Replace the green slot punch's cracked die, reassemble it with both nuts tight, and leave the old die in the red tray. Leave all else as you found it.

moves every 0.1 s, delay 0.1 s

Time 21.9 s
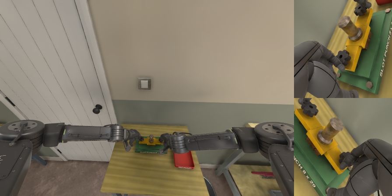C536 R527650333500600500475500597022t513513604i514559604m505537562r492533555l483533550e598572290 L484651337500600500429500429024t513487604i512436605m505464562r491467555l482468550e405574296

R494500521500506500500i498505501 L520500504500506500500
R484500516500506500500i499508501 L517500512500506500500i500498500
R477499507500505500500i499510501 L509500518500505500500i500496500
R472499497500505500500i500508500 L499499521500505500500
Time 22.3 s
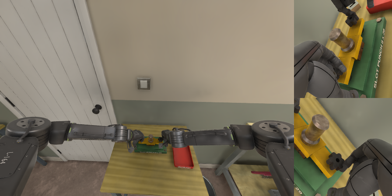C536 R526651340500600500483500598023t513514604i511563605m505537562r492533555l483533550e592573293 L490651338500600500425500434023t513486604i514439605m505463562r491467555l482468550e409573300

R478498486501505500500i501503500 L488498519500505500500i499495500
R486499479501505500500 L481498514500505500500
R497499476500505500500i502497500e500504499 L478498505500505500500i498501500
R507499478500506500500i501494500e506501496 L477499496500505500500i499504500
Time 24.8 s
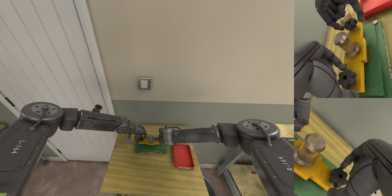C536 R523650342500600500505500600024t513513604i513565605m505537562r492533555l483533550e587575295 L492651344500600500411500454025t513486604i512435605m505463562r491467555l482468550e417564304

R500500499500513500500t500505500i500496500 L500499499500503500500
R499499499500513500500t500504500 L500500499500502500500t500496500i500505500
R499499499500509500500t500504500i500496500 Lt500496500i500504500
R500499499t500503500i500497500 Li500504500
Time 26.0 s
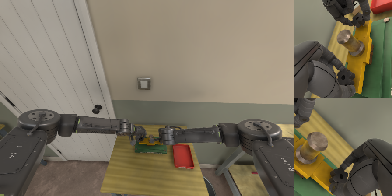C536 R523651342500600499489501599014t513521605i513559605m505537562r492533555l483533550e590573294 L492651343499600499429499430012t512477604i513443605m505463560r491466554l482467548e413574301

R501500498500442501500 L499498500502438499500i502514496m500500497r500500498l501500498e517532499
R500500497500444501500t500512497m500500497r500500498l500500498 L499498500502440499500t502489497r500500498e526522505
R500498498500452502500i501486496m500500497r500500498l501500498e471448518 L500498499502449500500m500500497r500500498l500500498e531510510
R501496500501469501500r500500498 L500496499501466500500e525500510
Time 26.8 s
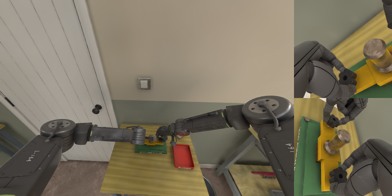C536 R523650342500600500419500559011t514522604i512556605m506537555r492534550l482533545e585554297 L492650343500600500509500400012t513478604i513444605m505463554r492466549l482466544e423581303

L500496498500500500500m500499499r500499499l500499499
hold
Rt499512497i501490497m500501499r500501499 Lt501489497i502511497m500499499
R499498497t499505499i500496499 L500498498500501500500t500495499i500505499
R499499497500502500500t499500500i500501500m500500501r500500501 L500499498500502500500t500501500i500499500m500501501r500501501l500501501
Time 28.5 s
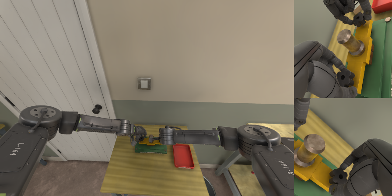C536 R523650342499600500512500599015t513520605i512560605m506536562r492534556l482533550e588581293 L492651343500600500420500441016t513480604i513440606m506463563r492466556l482467550e416565304

Rt500501499i500495500 Li500506500
Ri500495500 L500499499500500500500t499496500i500504500
R500500499500486500500t500504499i500497500e507492499 L501501498499486501500t500497499i501505499m500500499
R500500499500466500500t500511498i501493498m500500499r500500499l501500499 L500501498499467501500t500494499i501508498m500500497r500500498l500500498
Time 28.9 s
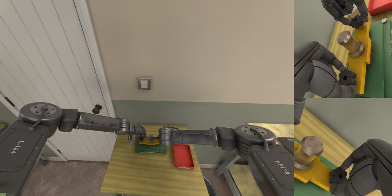C536 R523650342500600500513500599013t513521604i512557606m506536562r492534556l482533550e587580293 L492651344500600500420500441013t513478605i513442606m506463563r492466556l482467550e416565304

R500499499500448500500t501515497i502489497m500500497r500500497l501500498e524477493 L500500498500450500500l501500498
R500499498500439501500t501516496i502488496 L499498500501440500500t503493499i501508498m500500497r500500497e506541494
R500499498500439501500i502487496m500500497l501500498 L499498500502440499500t503493498i501511497m500500497l501500498
R500499498500445501500m500500497r500500498l501500498e496458510 L499498500502445499500t503492498i501512497r500500498
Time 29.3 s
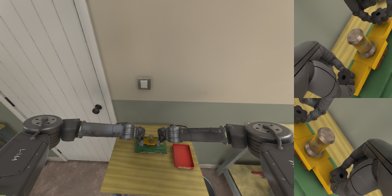C536 R523651342501600499454502589010t512524604i512557605m506536559r492534553l483533548e594572292 L492651344500600499465499406012t512477604i513442606m506463559r492466553l483467548e416577302

R499499498500451502500r500500498 L500499499502452500500t502490497i501513496m500500497r500500498l500500498e528515507
R500497500501466501500t503513497m500500497r500500498l500500498 L500497499501465500500t502489497i502514496r500500498l500500498
R500494502502481501500e480468512 L499495499501479500500m500500497r500500498e518495508
Rt506513497m500500497r500500498l500500498e490485505 Lt502488497r500500498l500499498
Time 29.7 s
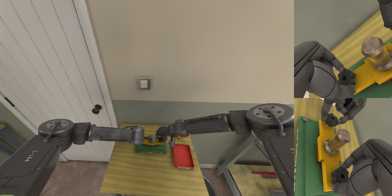C536 R523650342500600499420501561010t512523605i512557605m506536556r492534551l483533546e588558296 L492650343500600500507500400012t513477604i513444605m506463556r492466551l482467546e423581303

Lm500500498r500500498
hold
R499496498t500515496i502488497m500501499r500501498l500501499
Lm500499499r500499499l500499499
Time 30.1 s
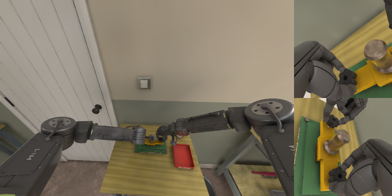C536 R523650342500600500419500559011t515523605i513556605m506536554r492534549l482533544e588557296 L492650343500600500510500401012t514477604i513444605m506463554r492467549l482466544e424580303

hold
Rt500509498i501493498 L500497498t500493498i501508498l500500499
R499498497500502500500t500502500i500499500r500500501 L500498498500502500500t500499500i500501500m500501500r500501500l500501501
R499499497500504500500t500499500i500501500m500499500l500499500 L500499498500504500500t500501500i500499500m500501501r500501501
R499501497500506500500t500499500i500502500 L500500498500506500500t500502500i500499500
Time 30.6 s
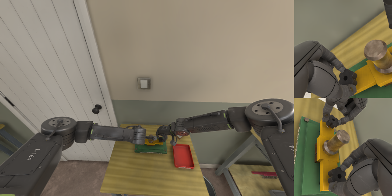C536 R523649342500600500420500560013t514521605i513556605m506537553r492534549l482534544e589558296 L492650343500600500509500400013t513478604i513443606m506463553r492466548l482466544e423580303

R499502497500508500500t500499500i500502500 L500501499500509500500t500502500i500498500
R499502498500514500500t501498500i500503500 L500501499500514500500t500503500i500498500
R499502498499525500500t500492499i500507500m500500503r500500502l500500501 L500501499500524500500t500507500i500494500m500500502r500500501l500500501e487490498
R500500499500542499500t500491499i500507500m500500505r500498503l500501503 L500500499500540500500i501494500m500500505r500500503l500500502
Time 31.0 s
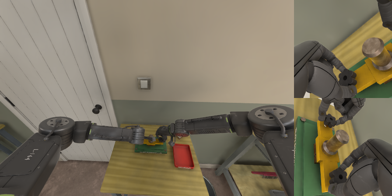C536 R523650342500600500427500568016t514519605i513560605m506536553r492534549l482533544e593565294 L492650344500600500498500400017t513481604i512440606m506463554r492467549l482466545e421579303

R501499500500558499500t499494499i500504500m500501506l500500503e500544491 L499499499500554500500i500496500l500500503e478475497
R501498501502568500500t499499500m500500505r500499503 L499500498500564500500m500500505
R501497501503566500500t499507500i500495500m499500505r500501504l500500504e476532505 L498499499500561499500t500494500i500506500m500500504r500500504l501501504
R500498500503550500500 L498498500500546498500t499494500
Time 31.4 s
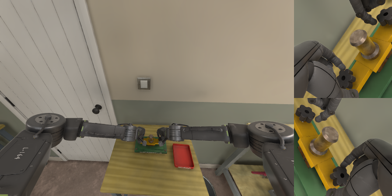C536 R523651342500600498479502598025t513512605i513565605m506536560r492533553l482533547e591578292 L492651343499600499443499418024t513486604i513435606m506464560r492467552l482466547e416570303

R500498499502531500500i499495500 L499496502501528498500i500506500
Rt500505500i500495500 Lt500496500i500506500
Rt500505500i500495500 Lt500496500i500506500
Ri500494500 Li500507500
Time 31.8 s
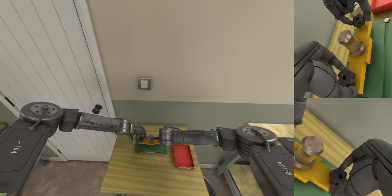C536 R523650342500600500515500599015t513520605i513559606m505536562r492534556l482533550e587581293 L492650344500600500420500441015t513480604i513442606m506464562r492467555l482467550e417563304

R500500499500493500500t500505500i500496500 L500500498500493500500t500499500i500504499
R500500499500474500500t500504499i500494499 L500501498499475501500t500495499i501508498r500499499l500500499
R500500499499455500500t500509497i501490497m500500498r500500498l501500498e521481494 L500500498500457500500t501490497i502512496m500500497r500500498l500500498
R500500499500442500500t501514495i502486495m500500497 L499499499501444500500t502487496i502516495r500500497
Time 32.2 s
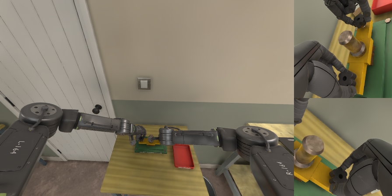C536 R523650342500600500501500600012t513522605i512557606m505536562r492534556l482533550e591579292 L492651343500600499428499431013t511479605i512443606m506463562r492466555l482467550e415569303

R500500498500439500500t501513496r500500497 L499498500502441500500l501500498e513535498
R500499498500443501500t501514496i502486496m500500497l500500498 L499498500502445500500t503489497m500500497r500500498l501500498
R499499497500449501500r500500498e488454515 L499498499501451500500r500500498
R500498499501459501500t502512497m500500497r500500498l500500498 L499498499501460500500m500500497r500500498l500500498e525509507
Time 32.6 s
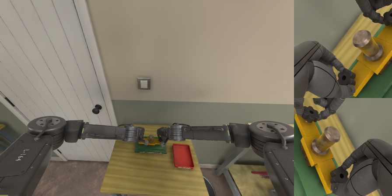C536 R523651342501600499440501580010t512523604i512557605m505536559r492534553l482533548e593568292 L492651344500600499481499402011t512477604i512444606m506463558r492467552l483467547e419579302

R500495500501475501500e480462515 L499496498501474500500e520499508
R501494501501488500500t505512497m500500497r499500498l500500498e488480508 L499495498m500500497r499500498l500500498e513492507
Re495493503
Rt502514497m500500498r500500498l500501498
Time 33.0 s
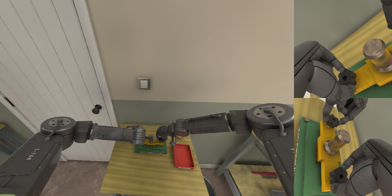C536 R523650342500600499420500559011t513522604i512556605m505536556r492534551l482533546e590559295 L492650343500600500509500400011t514478604i512444606m506463555r492467550l483467545e424579304

Lt499488497m500499498r500499498l500499499
Rm500501498r500501498l500501498 L500496498
hold
Rt499512497i502488497 Lt499490497i502513496l500499499
R499497498500502500500t500505499i501495499m500500501 L500497498500501500500t500496499i501505499l500500499
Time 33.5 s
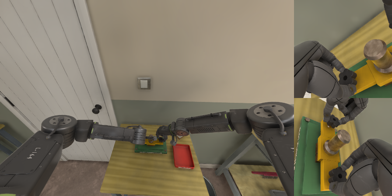C536 R523650342500600500419501559011t514523605i512556605m505537553r492534548l482535543e590559295 L492650343500600500510500400012t514477604i512444606m506462552r492466548l482466544e424578304

R499498498500503500500t500499500i500501500r500499501l500500501 L500498498500502500500t500501500i500499500l500501500
R499499498500505500500t500499500m500499501e506513496 L500499498500505500500t500501500i500499500r500500501l500501501
R499501498500507500500t500498500i500502500e509517494 L500500499500507500500t500502500i500499500
R499502498500512500500t500498500i500502500 L500501499500512500500t500503500i500499500
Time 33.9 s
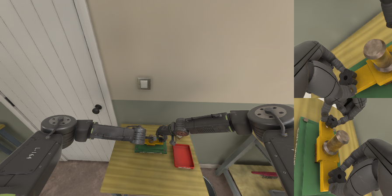C536 R523650342500600499422501562014t514520605i512558606m505536554r492533549l482534544e591562295 L492650344500600500506500400015t514479604i512441606m506462552r492466548l482467544e424578304

R499502498500518500500t501496500i500504500 L500501499500518499500t500505500i500496500m500500501
R499501498500533500500t500493500i500507500m500500504r500500503l500500501 L500500499500532500500t500507500i501492499m500501505r500500503l500500501e482488496
R500499499501550500500m500500505l501498503 L499500499500546500500t499505500i501493499
R501498500501564500500t499496500i500503500m500500505r500499503e492542495 L499499499500558500500i500497499m499500505l500500503e481472497
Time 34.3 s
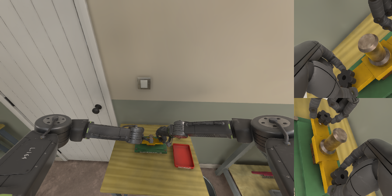C536 R522651342501600498444502583023t514515605i512564606m505536557r492533551l482534545e595572291 L492650344499600500476500403023t514485604i513435605m506463556r492466551l482467545e419575303

R501497501502570500500t499505500i500497500m500501506r500500505l501499505e477534504 L499499498500562499500t499497500i500502500m499500506r500500505l501500505
R500497501502559500500t499508500i500494500 L499498500500552499500t500495500i500505500
R499498500502540500500i500494500r500501503e477512509 L499497501501536498500t500495500
R500499499502522499500t500507500i500493500m500500501l500500501 L499497502501519499500t500496500i500504500l500500501
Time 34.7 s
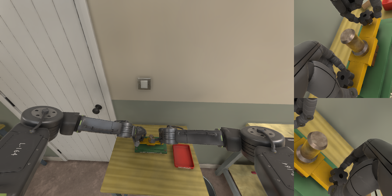C536 R523650342499600499507501600016t513520605i513560606m505537562r492533556l482533550e589581292 L492651343499600500426499433019t513482604i513437605m505463562r492466555l482467550e417565304

Rt500506500i500493500 L500498500t500497500i500504500
Rt500501499i500493499 L500499499500503500500t500497500i500504500
R500500499500499500500t500504499i500495499 L500499499500500500500t500497500i500504500
R500500499500483500500t500509497i501491497m500500498r500500498l500500499 L501500498499485500500t500497500i500504500
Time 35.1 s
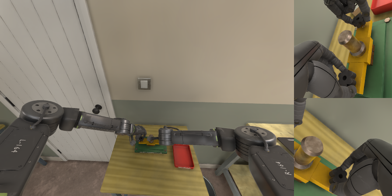C536 R523650342500600500515500599013t513521605i512557606m505537563r492534556l482533550e587582293 L492651344500600500421500439014t513479604i513441605m505464562r492466556l482467550e418563305

R500500499499464500500t500508498i501493498m500500497l500500498 L501500498499467500500t500501500i500504500e490531492
R500499499500447500500r500500497e524478493 L500499498500451500500t500499500i500501500
R500499499500439500500m500500497l501500498 L500498500501443500500t502493499i501506499m500500499r500500499l500500499
R500499498500441501500t501508498i501492498m500500497r500500498l501500498 L499498501502444500500t502487497i501511497m500500497r500500497l500500498
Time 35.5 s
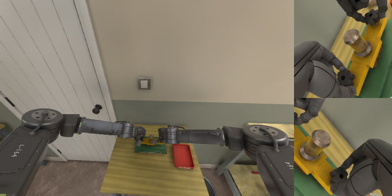C536 R523650342501600499468501595012t512522604i512557605m505537560r492534553l482533548e593576291 L492651343500600499453498412014t512479605i513441606m505463562r492466556l482467550e416572303

R500499498500448501500t501509498i501490498r500500498e499462508 L499498500502450500500t502486496i502514496l501500498e522522504
R500499498500455501500t502510498i502488497m500500497r500500498l500500498 L499499500502457500500t501485496i501514496m500500497l501500498
R500497500501466501500t502511497i502486496r500500498l500500498e482461515 L499497499501468500500m500500497r500500498l501500498
R500495501t504512497i503485496m500500497r500500498 L499496499501480500500t500487497i501512497r500500498
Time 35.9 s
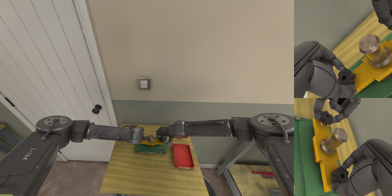C536 R523650342500600499424501565011t511524604i512557605m505537556r492533551l483533546e592563294 L492651344500600500502500400012t513478604i513443605m505463558r492466553l483467547e422579304

Ri503485496r500500498l500501498e494491504 L499495499t500489497i501510497m500500497r500500498l500500498
Rt501513497m500500498r500501498 Lt500490498i501509498r500500498l500500498
Rt500514496m500501498 Lt501489497i502510497m500500498r500500498
R499496498 Lt501488497i502511497m500500498r500500498l500500498
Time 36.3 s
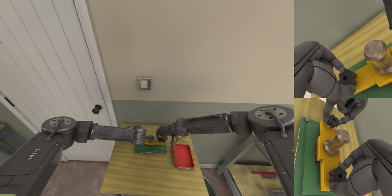C536 R523650342500600500419500559011t514522605i514556605m505537554r492534549l482534544e591561295 L492650343500600500510500401012t513477604i513443605m505463555r492466550l482467545e424580304

Lt501486496i502513496r500499498
Ri501487496r499501499l500501499 Lm500499498l500499499
Rt500510497i501491497 L500497498500501500500t501490498i501509498m500499499
R499498498500501500500t500503499i500497499r500500499l500499500 L500498498500502500500t500497500i500502500m500500501r500501501l500500501
R499499498500503500500t500499500i500501500r501499501l500499501 L500499499500503500500t500501500i500499500r500501501
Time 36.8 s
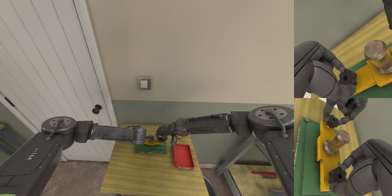C536 R523650342500600500420500559012t514522605i513556605m505538553r491535548l482535543e591561295 L492650343500600500510500400012t513477605i513443605m505463553r492466548l482466544e424579304

R499500497500505500500t500499500i500502500 L500500499500505500500t500502500i500499500
R500501497500508500500t500499500i500502500 L500501499500508500500t500502500i500499500
R500502497500513500500t501498500i501503500 L500501499500513500500t500503500i500498500
R499501498500522500500t500494500i500506500m500499502r500500501l500500501 L499501499500522500500t500507500i501494500m500500501r500500501l500500501
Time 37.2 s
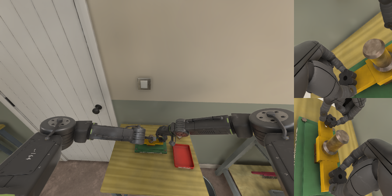C536 R523650342500600500424500566016t513520605i513559605m505538553r493534549l482534544e593565294 L492650344500600500502500400016t513480605i513440606m505463554r492466549l482467545e423579304

R499501498500538499500t500492500i500507500m500500505r499500502l500500502 L499500499500538500500i501493500m500501504r500500503l500501502e480485496
R500499500500553499500t499495500i499505500m500500505r499501504l500499502e501540491 L499500499500553500500i500495500m500500505l501501502
R501498501501564500500m500500505r499500504l500500502 L499500498500563500500i500499500m500500505l501501502
R500498501502565500500t499507500i499496500m500499506r500500505l501499504e478532504 L499499498500563499500t500494500i499504500m500499505r499500504l500500504e496458505
